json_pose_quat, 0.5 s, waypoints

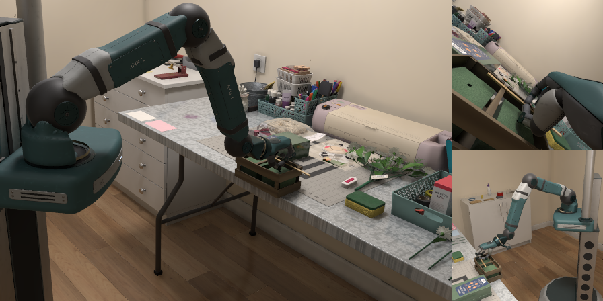R 557 472 75, 40 37 -84, 63 56 54, 0, tips 18 37 106, 19 53 108, 7 44 67. Camera 459 -925 655, -6 93 -37, 100 8 5
{"arm": {"position": [0.557, 0.472, 0.075], "rotation": [0.112, 0.390, 0.876, 0.260], "gripper": 0.000, "thumb": [0.018, 0.037, 0.106], "index": [0.019, 0.053, 0.108], "middle": [0.007, 0.044, 0.067]}}

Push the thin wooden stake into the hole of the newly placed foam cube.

{"arm": {"position": [0.557, 0.472, 0.074], "rotation": [0.115, 0.389, 0.876, 0.261], "gripper": 0.004, "thumb": [0.018, 0.033, 0.106], "index": [0.018, 0.062, 0.107], "middle": [0.007, 0.042, 0.072]}}
